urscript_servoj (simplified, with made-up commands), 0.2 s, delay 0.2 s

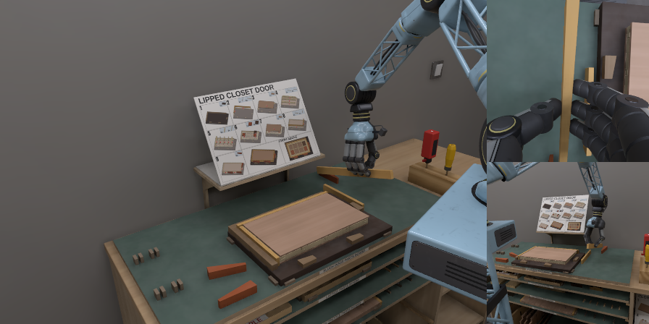R joints 52 56 20 87 -20 56 -99, 583 -426 990, -22 17 -96, 28 95 10, 6, tips 0 -18 175, 30 11 177, 0 11 177, -30 11 177. Torso joints 699. Base. Camera -25 807 1610, 64 -65 -40, -72 -69 -5
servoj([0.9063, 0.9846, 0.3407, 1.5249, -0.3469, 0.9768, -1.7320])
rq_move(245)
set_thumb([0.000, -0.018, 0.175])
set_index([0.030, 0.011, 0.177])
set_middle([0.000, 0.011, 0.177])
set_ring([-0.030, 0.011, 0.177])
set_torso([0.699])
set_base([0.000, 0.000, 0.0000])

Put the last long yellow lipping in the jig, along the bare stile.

servoj([0.8763, 0.9190, 0.3433, 1.5783, -0.3208, 1.0501, -1.6806])
rq_move(255)
set_thumb([0.000, 0.001, 0.167])
set_index([0.030, 0.001, 0.173])
set_middle([0.000, 0.001, 0.172])
set_ring([-0.030, -0.003, 0.170])
set_base([0.000, 0.000, 0.0001])
